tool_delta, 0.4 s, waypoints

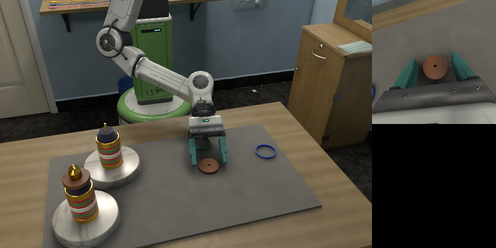R 59 636 709, 9 57 -81, -99 0 -11, 73. Base. Camera 669, 0 58 81, 100 1 0

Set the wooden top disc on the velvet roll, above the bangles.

R497501503500500500460 B500500500
